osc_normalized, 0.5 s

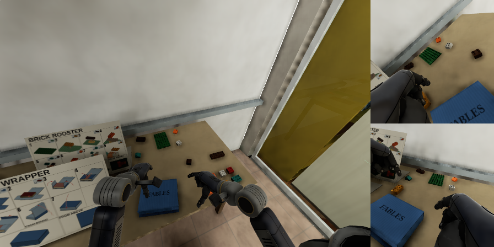R 358 -62 900, 1 52 -85, 96 23 15, 71, tips 15 -12 123, 15 105 123, 6 44 75, -10 40 66, -21 39 60. L 404 131 915, 7 -10 -99, -100 0 -7, 72, tips 15 12 123, 16 -106 124, 6 -44 75, -10 -40 66, -21 -39 60. Base. Camera 118 -7 1444, 79 -6 -61, -7 -100 0

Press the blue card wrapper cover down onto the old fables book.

[-0.022, -0.096, 0.066, -0.096, -0.077, 0.019, -0.50, 0.000, 0.000, 0.000, 0.000, 0.000, 0.000, 0.000, 0.000, 0.000, 0.000, 0.000, 0.000, 0.000, 0.000, 0.000, -0.031, 0.087, 0.095, -0.023, -0.093, -0.024, -0.49, 0.000, 0.000, 0.000, 0.000, 0.000, 0.000, 0.000, 0.000, 0.000, 0.000, 0.000, 0.000, 0.000, 0.000, 0.000, 0.000, 0.000, 0.000]
